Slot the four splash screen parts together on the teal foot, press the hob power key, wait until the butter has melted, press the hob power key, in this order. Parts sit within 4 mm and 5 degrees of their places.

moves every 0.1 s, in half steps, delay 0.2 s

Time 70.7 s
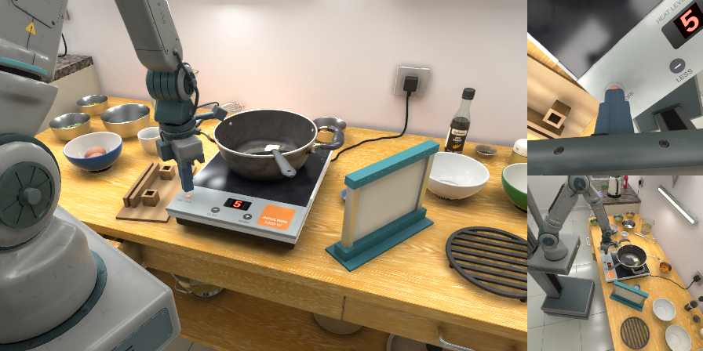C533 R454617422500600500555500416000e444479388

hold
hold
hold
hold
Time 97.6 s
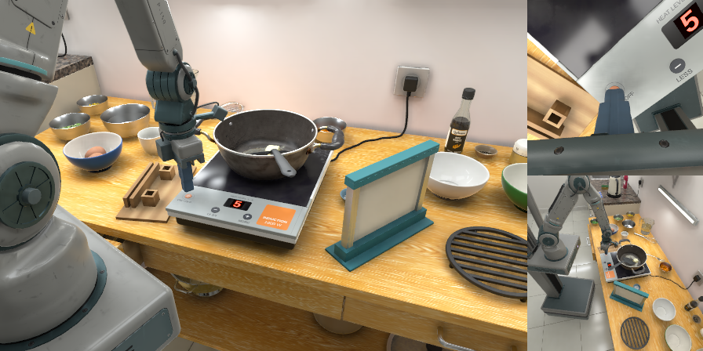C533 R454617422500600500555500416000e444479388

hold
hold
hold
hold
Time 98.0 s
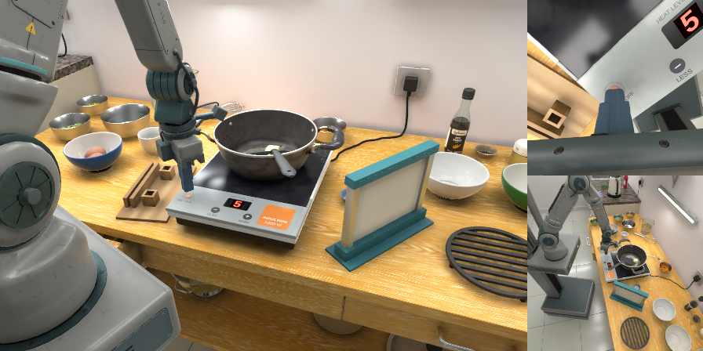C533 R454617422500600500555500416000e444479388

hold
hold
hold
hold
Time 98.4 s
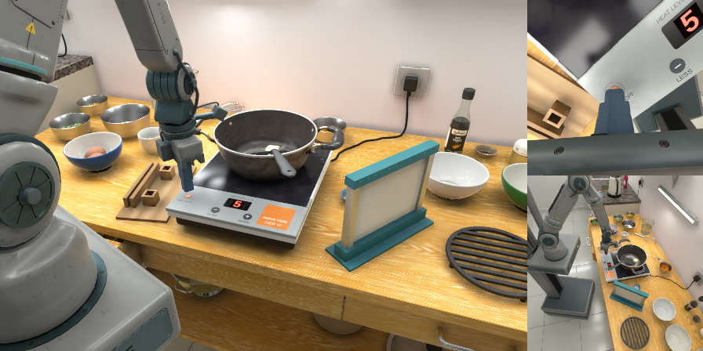C533 R454617422500600500555500416000e444479388

hold
hold
hold
hold
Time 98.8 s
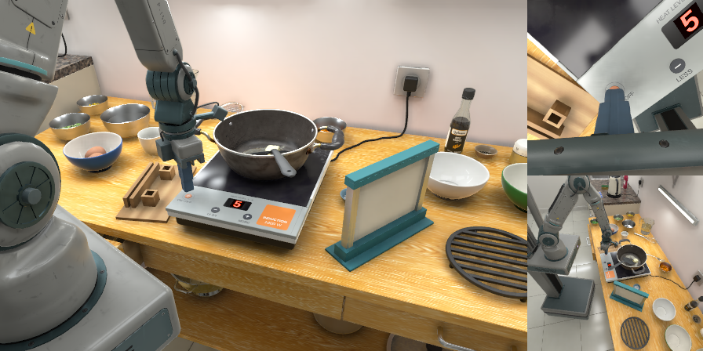C533 R454617422500600500555500416000e444479388

hold
hold
hold
hold
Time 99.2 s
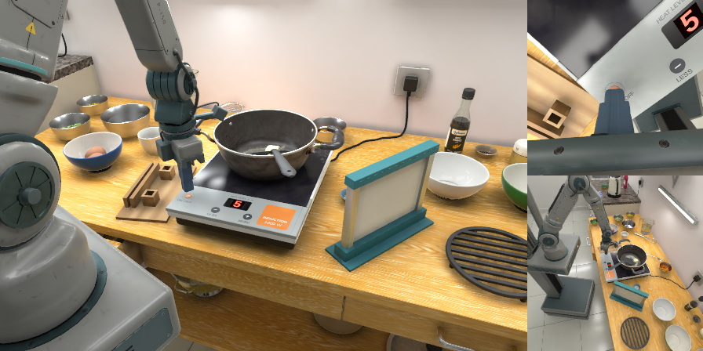C533 R454617422500600500555500416000e444479388

hold
hold
hold
hold
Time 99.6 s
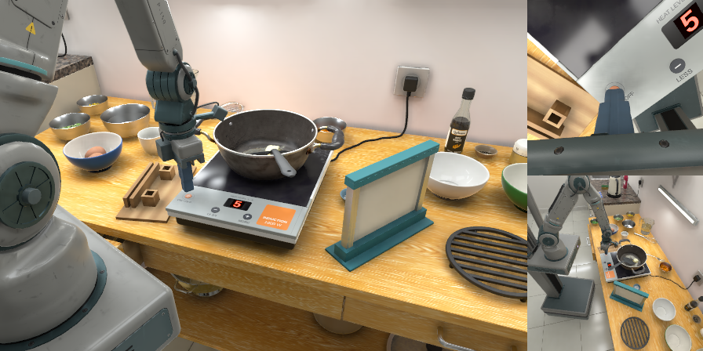C533 R454617422500600500555500416000e444479388

hold
hold
hold
hold
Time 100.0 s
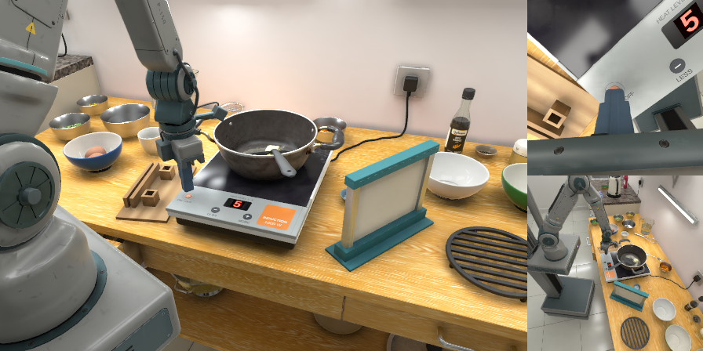C533 R454617422500600500555500416000e444479388

hold
hold
hold
hold
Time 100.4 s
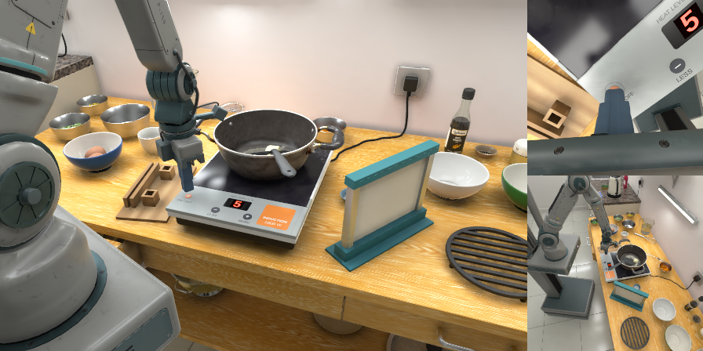C533 R454617422500600500555500416000e444479388

hold
hold
hold
hold
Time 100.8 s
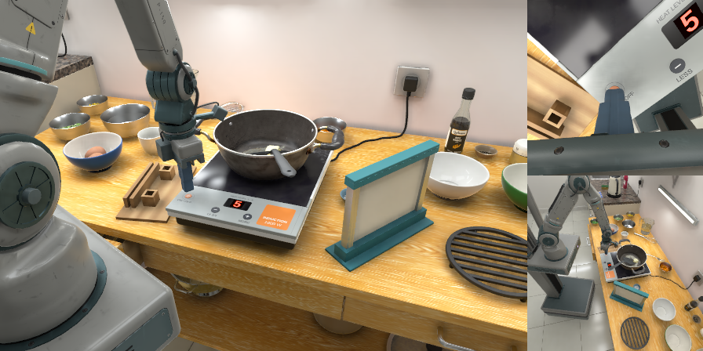C533 R454617422500600500555500416000e444479388

hold
hold
hold
hold
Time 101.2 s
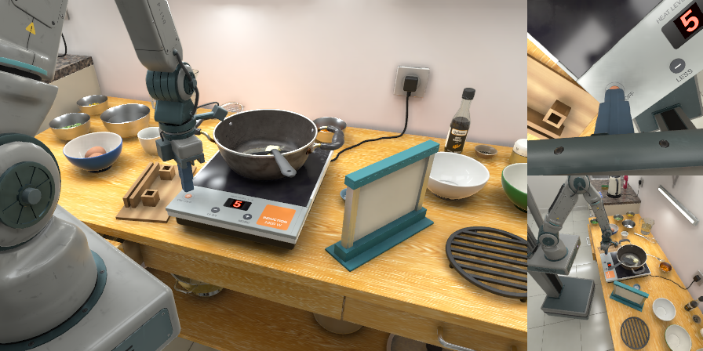C533 R454617422500600500555500416000e444479388

hold
hold
hold
hold
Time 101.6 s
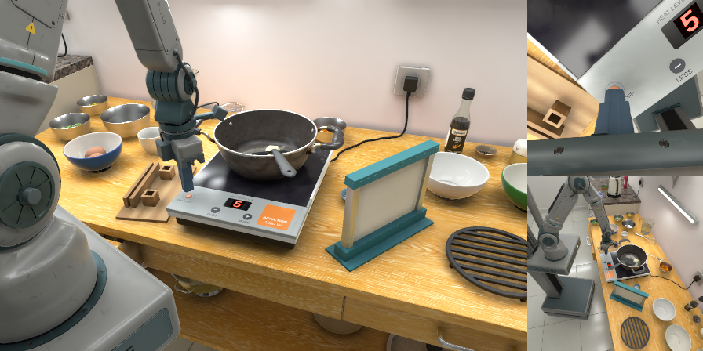C533 R454617422500600500555500416000e444479388

hold
hold
hold
hold
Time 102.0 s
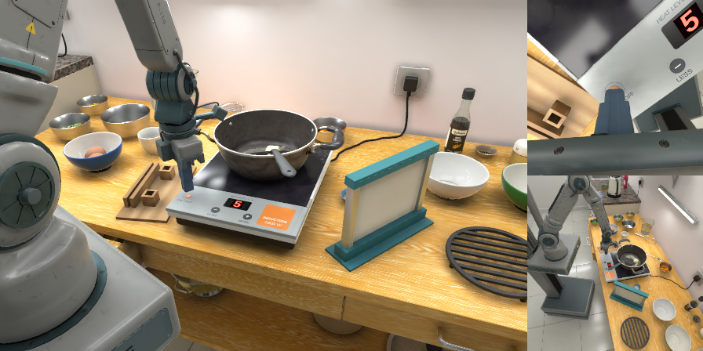C533 R454617422500600500555500416000e444479388

hold
hold
hold
hold
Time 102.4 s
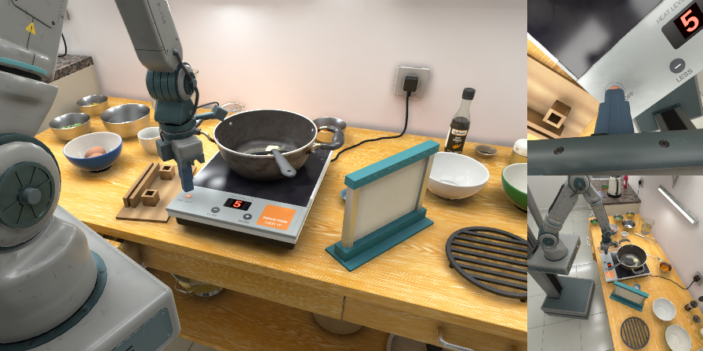C533 R454617422500600500555500416000e444479388

hold
hold
hold
hold
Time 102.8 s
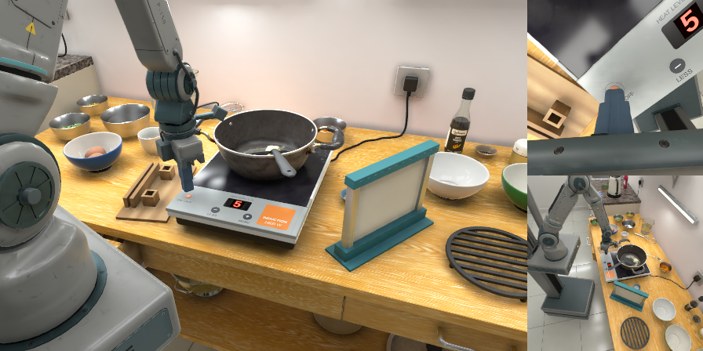C533 R454617422500600500555500416000e444479388

hold
hold
hold
hold
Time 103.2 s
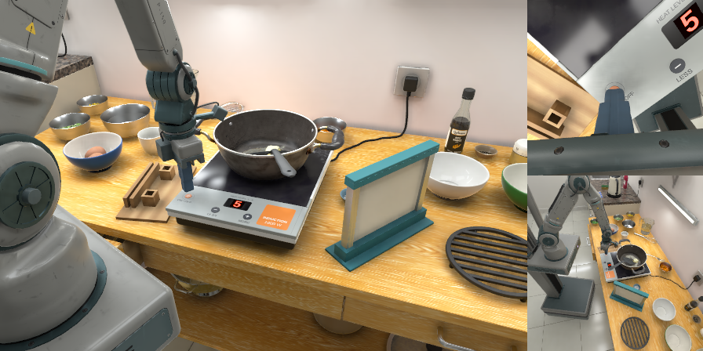C533 R454617422500600500555500416000e444479388

hold
hold
hold
hold
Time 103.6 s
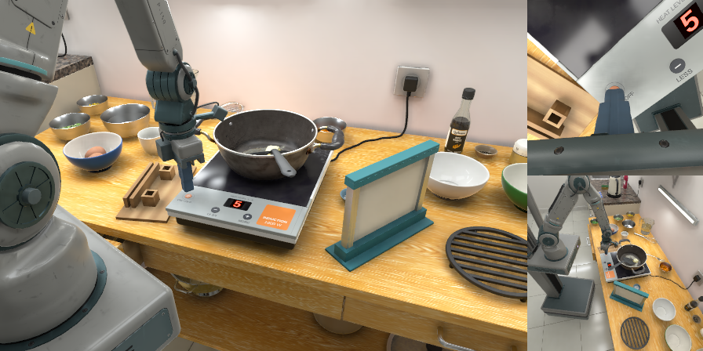C533 R454617422500600500555500416000e444479388

hold
hold
hold
hold
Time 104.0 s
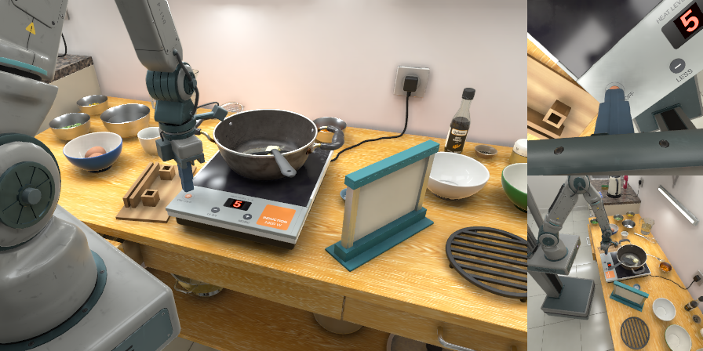C533 R454617422500600500555500416000e444479388

hold
hold
hold
hold
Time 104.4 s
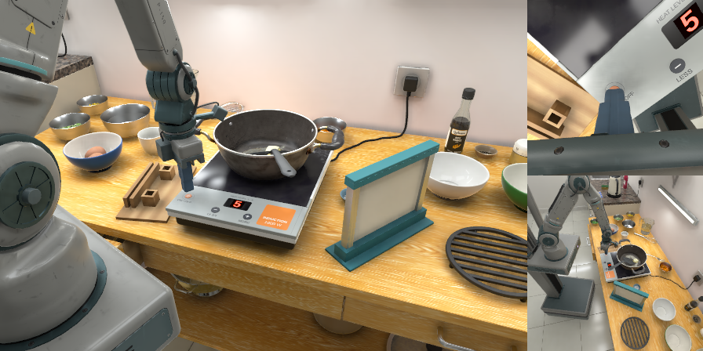C533 R454617422500600500555500416000e444479388

hold
hold
hold
hold
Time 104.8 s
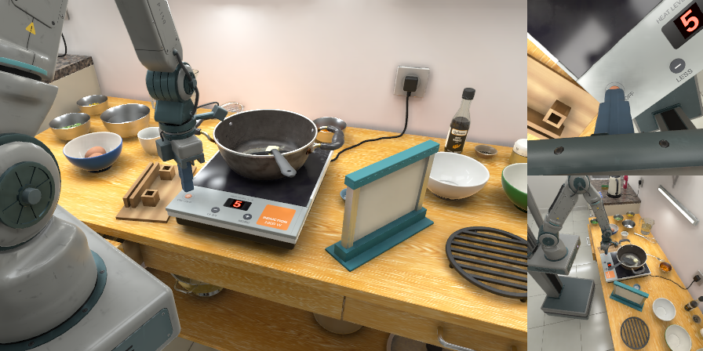C533 R454617422500600500555500416000e444479388

hold
hold
hold
hold
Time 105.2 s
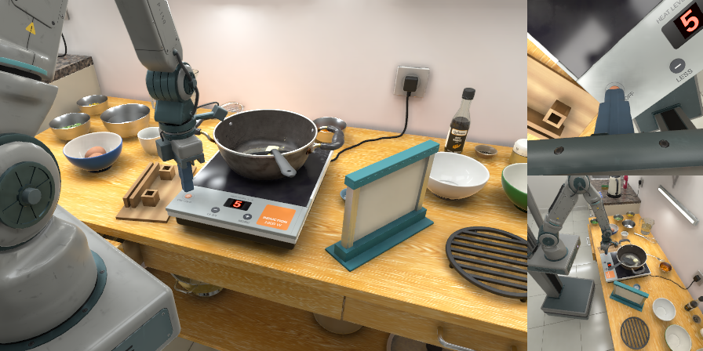C533 R454617422500600500555500416000e444479388

hold
hold
hold
hold
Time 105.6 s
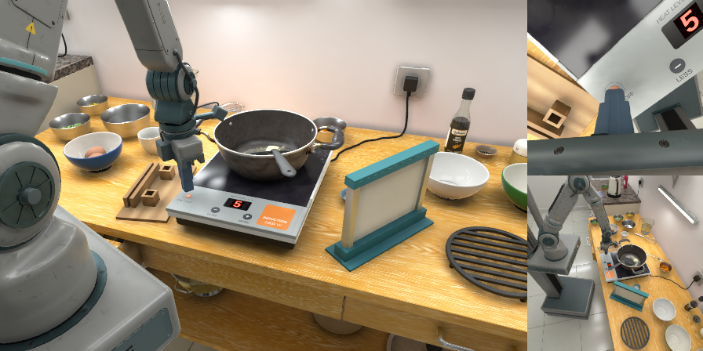C533 R454617422500600500555500416000e444479388

hold
hold
hold
hold
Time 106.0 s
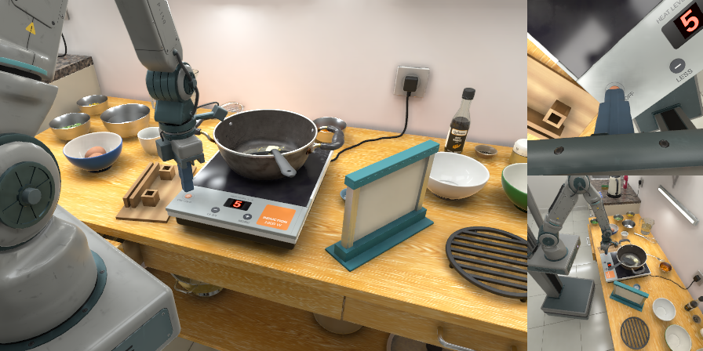C533 R454617422500600500555500416000e444479388

hold
hold
hold
hold
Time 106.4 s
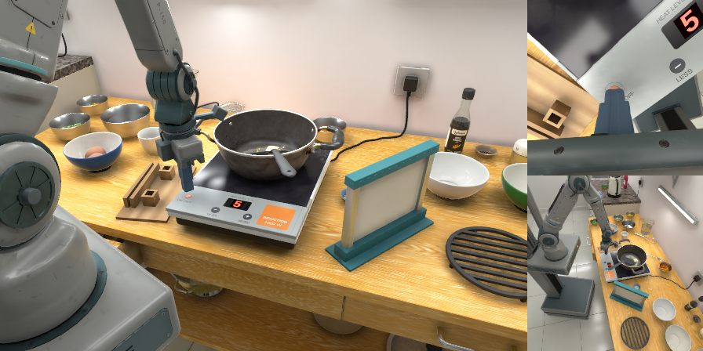C533 R454617422500600500555500416000e444479388

hold
hold
hold
hold
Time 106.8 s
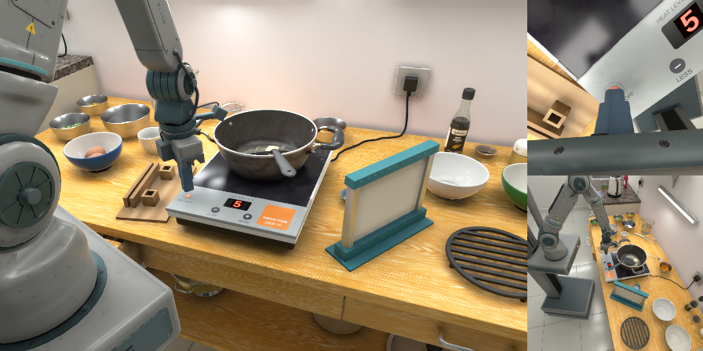C533 R454617422500600500555500416000e444479388

hold
hold
hold
hold
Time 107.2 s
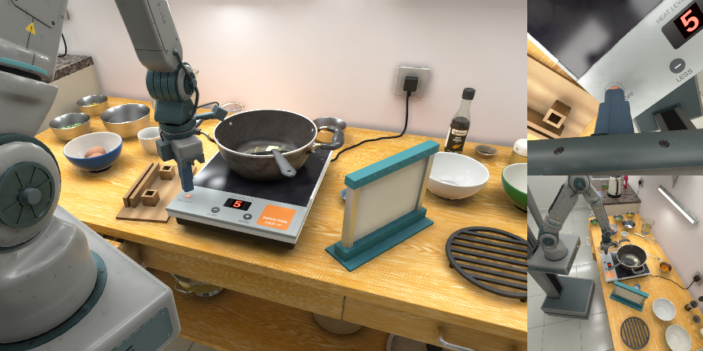C533 R454617422500600500555500416000e444479388

hold
hold
hold
hold
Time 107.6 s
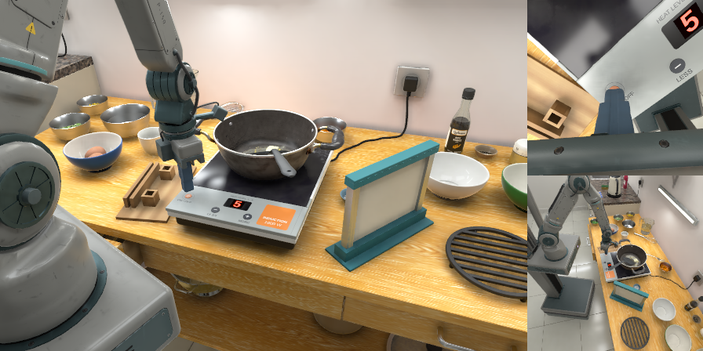C533 R454617422500600500555500416000e444479388

hold
hold
hold
hold
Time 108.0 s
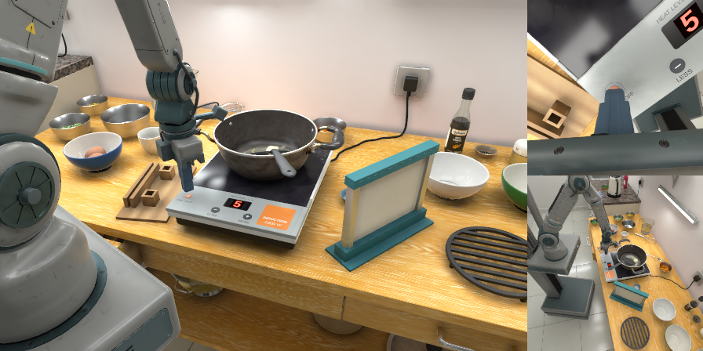C533 R454617422500600500555500416000e444479388

hold
hold
hold
hold
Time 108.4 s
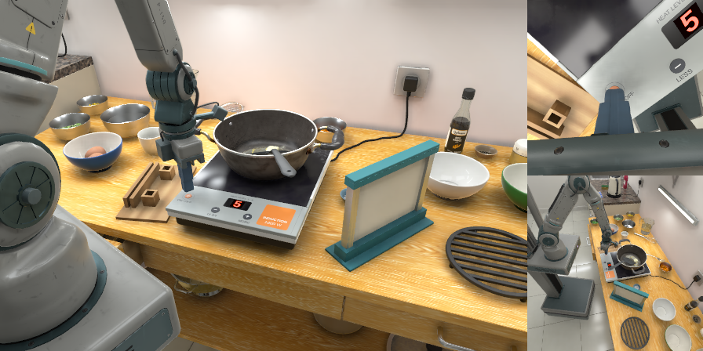C533 R454617422500600500555500416000e444479388

hold
hold
hold
hold
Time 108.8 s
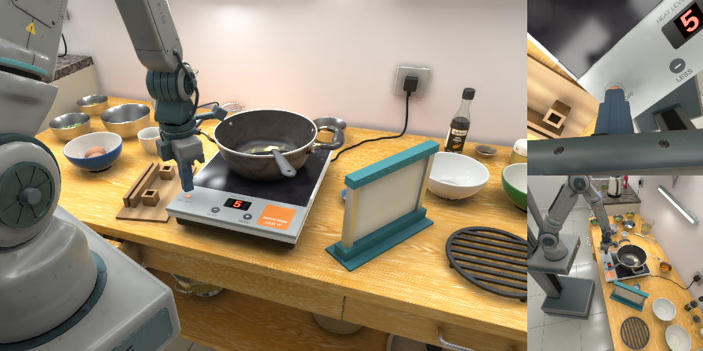C533 R454617422500600500555500416000e444479388

hold
hold
hold
hold
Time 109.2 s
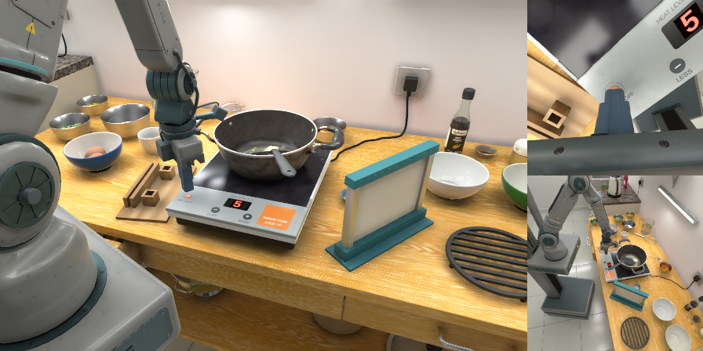C533 R454617422500600500555500416000e444479388

hold
hold
hold
hold
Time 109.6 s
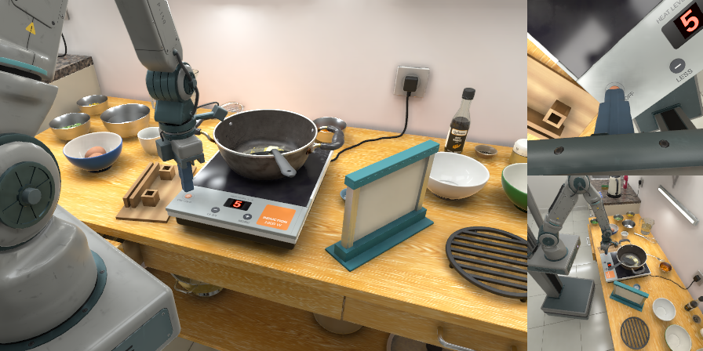C533 R454617422500600500555500416000e444479388

hold
hold
hold
hold
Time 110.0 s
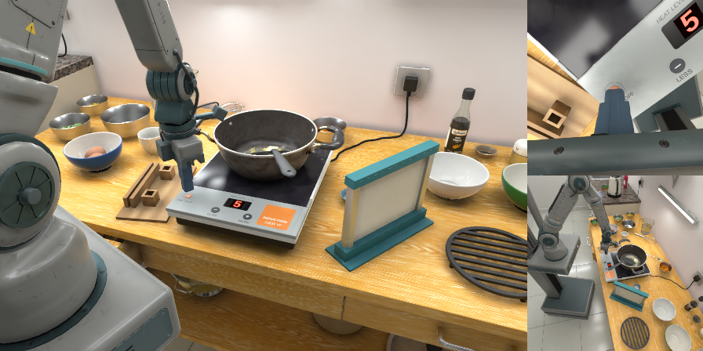C533 R454617422500600500555500416000e444479388

hold
hold
hold
hold
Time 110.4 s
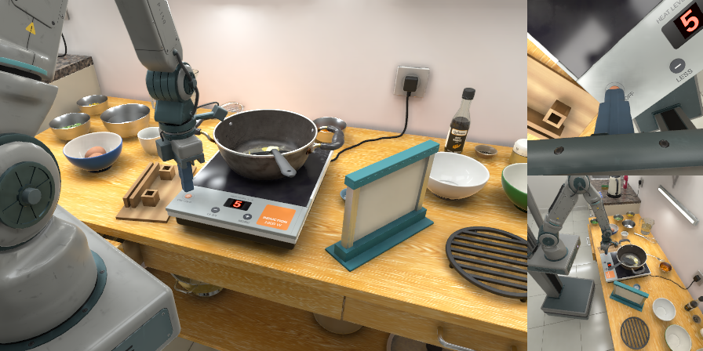C533 R454617422500600500555500416000e444479388

hold
hold
hold
hold
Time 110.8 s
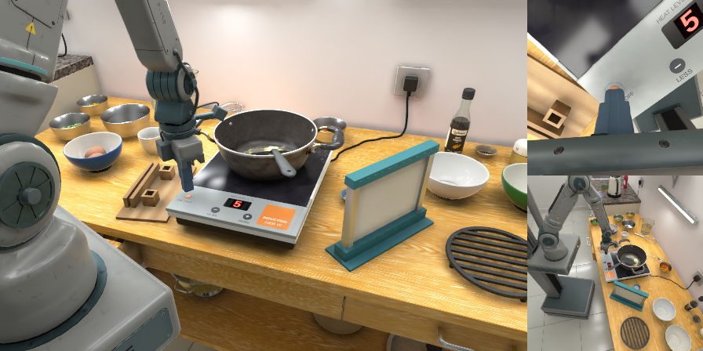C533 R454617422500600500555500416000e444479388

hold
hold
hold
hold
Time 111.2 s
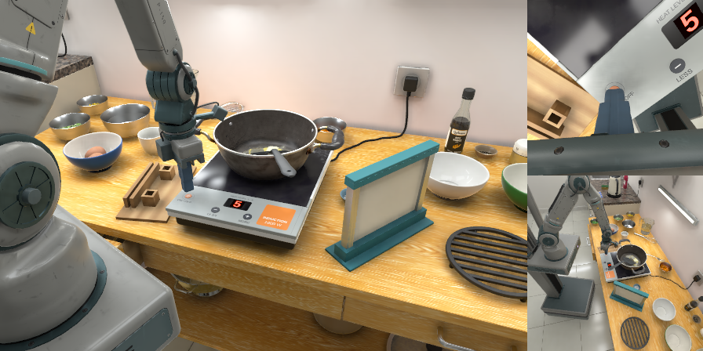C533 R454617422500600500555500416000e444479388

hold
hold
hold
hold
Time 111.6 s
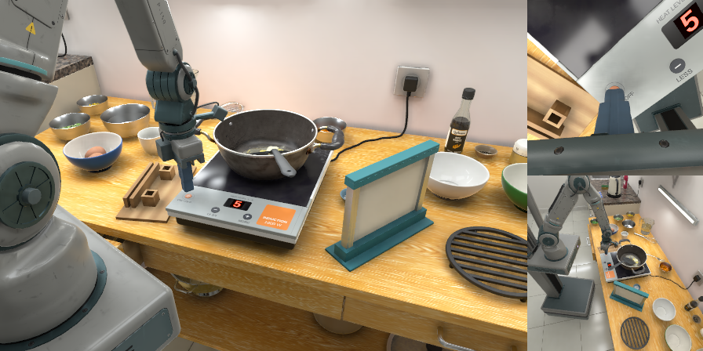C533 R454617422500600500555500416000e444479388

hold
hold
hold
hold
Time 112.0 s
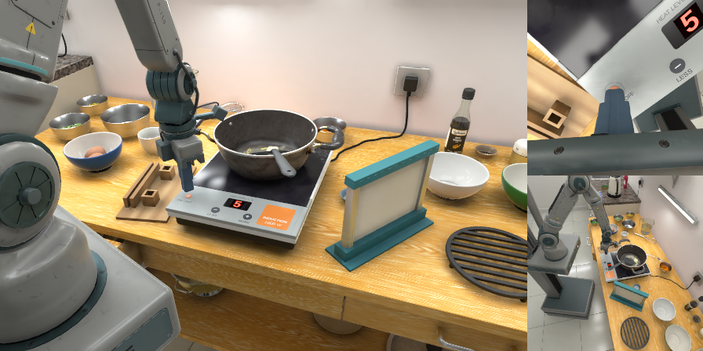C533 R454617422500600500555500416000e444479388

hold
hold
hold
hold
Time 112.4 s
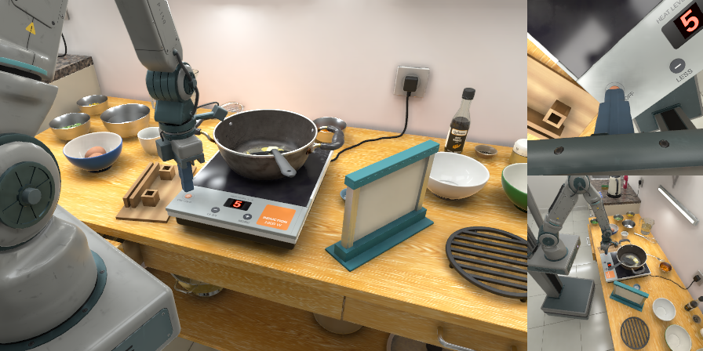C533 R454617422500600500555500416000e444479388

hold
hold
hold
hold
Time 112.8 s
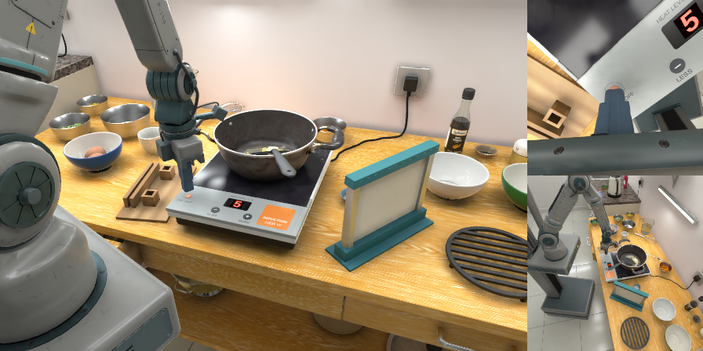C533 R454617422500600500555500416000e444479388

hold
hold
hold
hold
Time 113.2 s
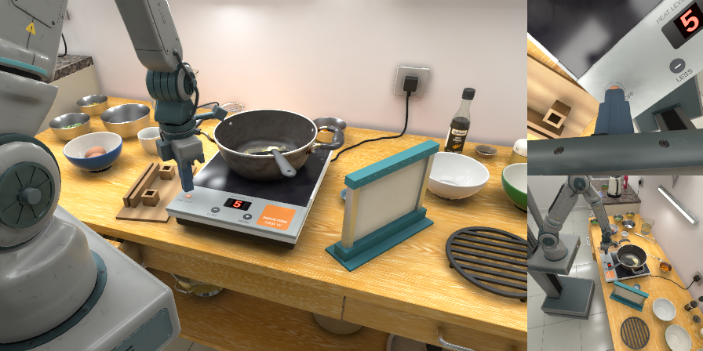C533 R454617422500600500555500416000e444479388

hold
hold
hold
hold
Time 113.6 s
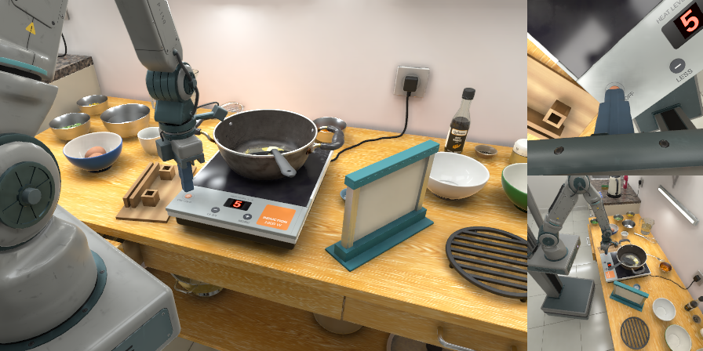C533 R454617422500600500555500416000e444479388

hold
hold
hold
hold
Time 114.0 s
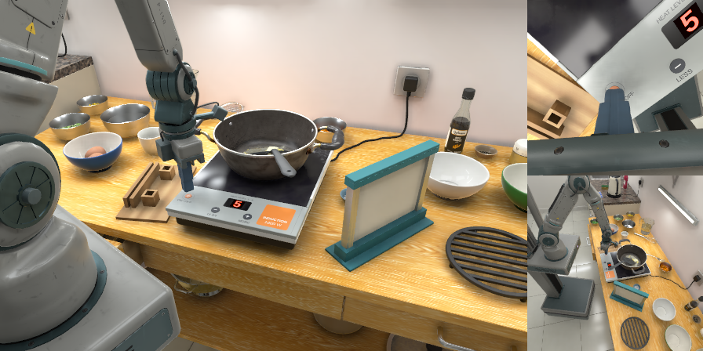C533 R454617422500600500555500416000e444479388

hold
hold
hold
hold
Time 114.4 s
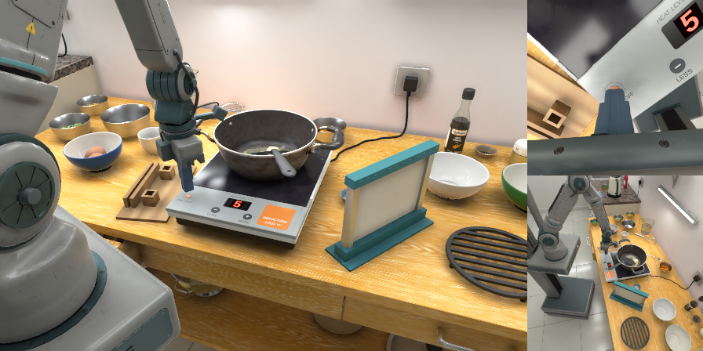C533 R454617422500600500555500416000e444479388

hold
hold
hold
hold
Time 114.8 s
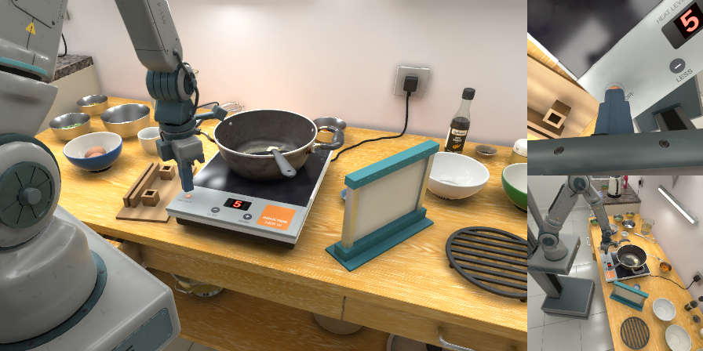C533 R454617422500600500555500416000e444479388

hold
hold
hold
hold
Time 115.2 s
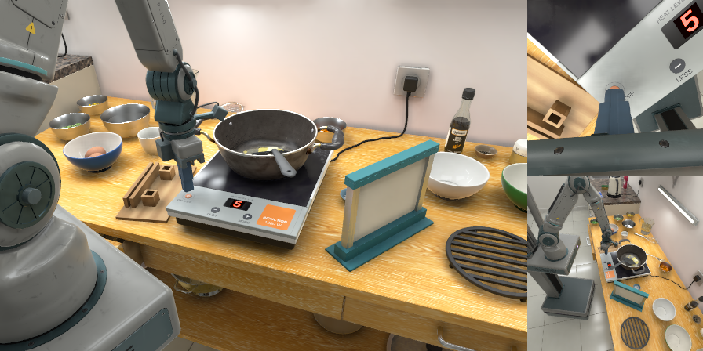C533 R454617422500600500555500416000e444479388

hold
hold
hold
hold
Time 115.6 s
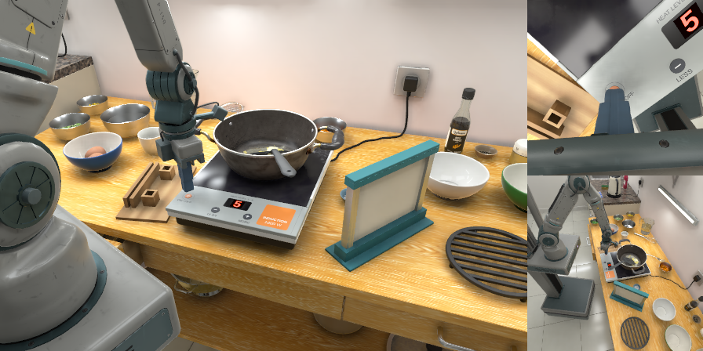C533 R454617422500600500555500416000e444479388

hold
hold
hold
hold
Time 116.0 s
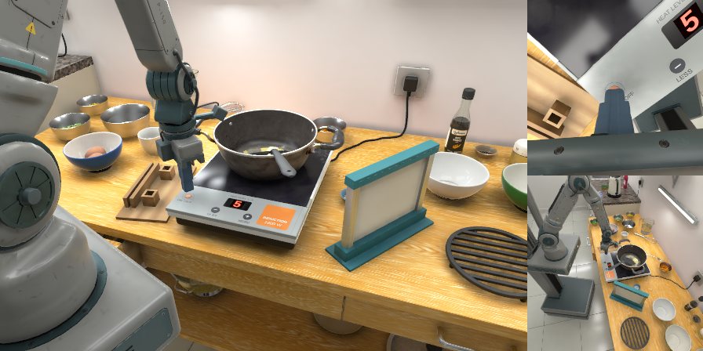C533 R454617422500600500555500416000e444479388

hold
hold
hold
hold
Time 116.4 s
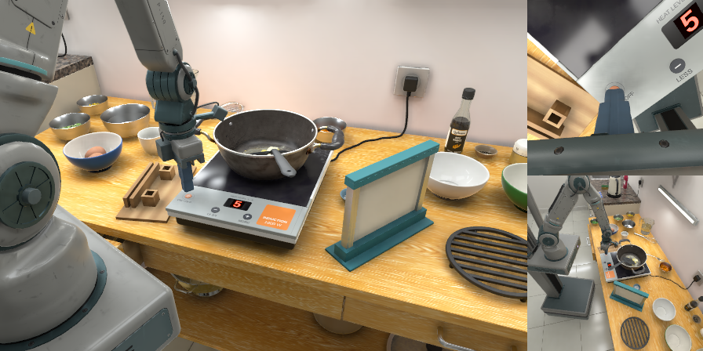C533 R454617422500600500555500416000e444479388

hold
hold
hold
hold
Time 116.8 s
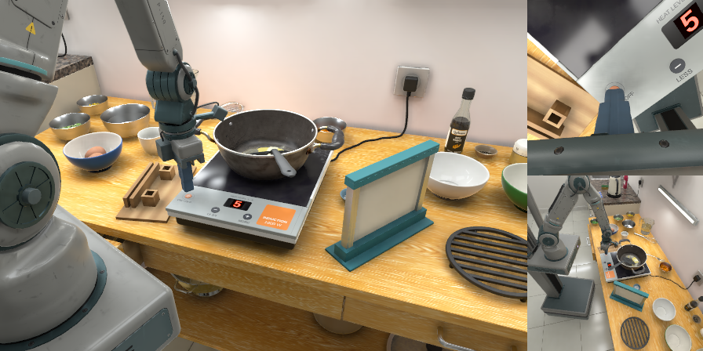C533 R454617422500600500555500416000e444479388

hold
hold
hold
hold
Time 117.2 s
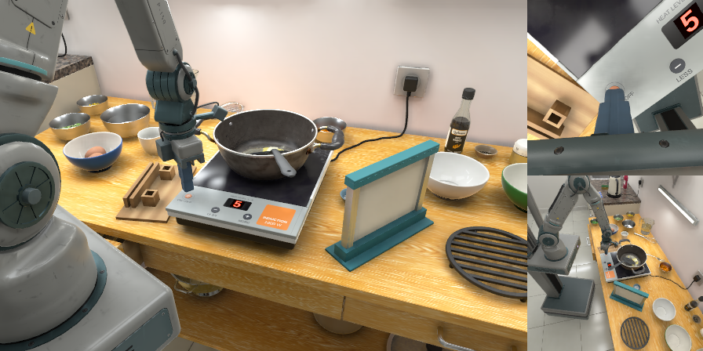C533 R454617422500600500555500416000e444479388

hold
hold
hold
hold
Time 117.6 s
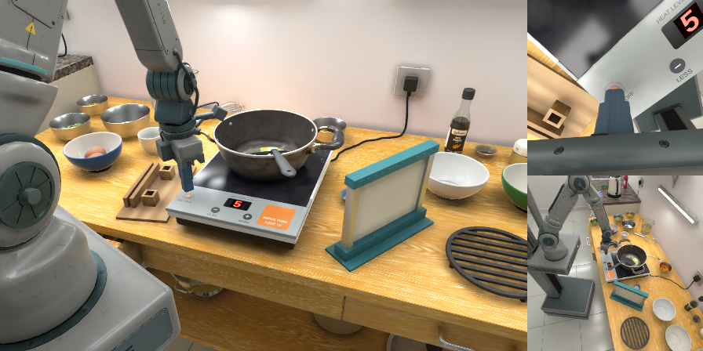C533 R454617422500600500555500416000e444479388

hold
hold
hold
hold
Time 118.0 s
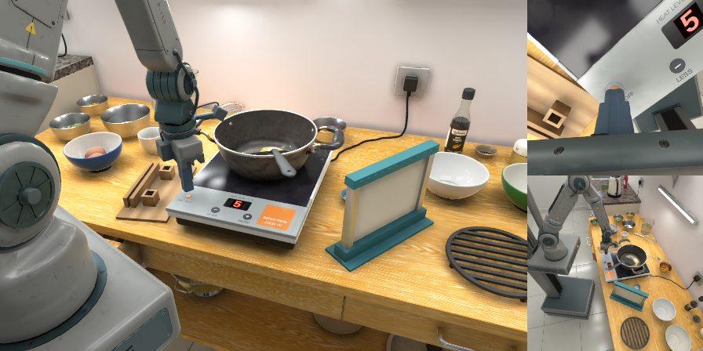C533 R454617422500600500555500416000e444479388

hold
hold
hold
hold
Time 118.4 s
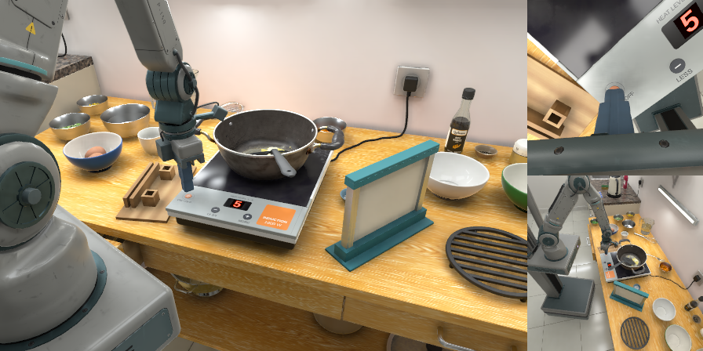C533 R454617422500600500555500416000e444479388

hold
hold
hold
hold
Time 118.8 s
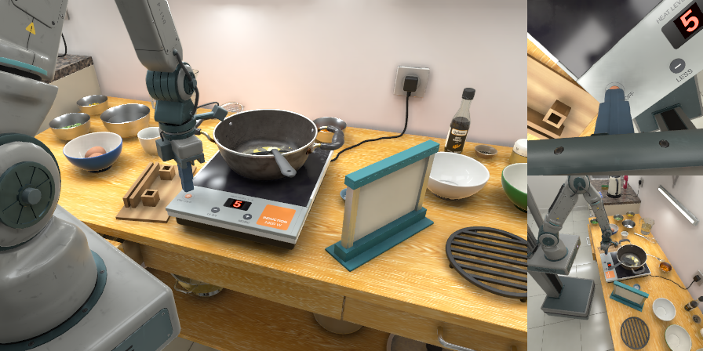C533 R454617422500600500555500416000e444479388

hold
hold
hold
hold
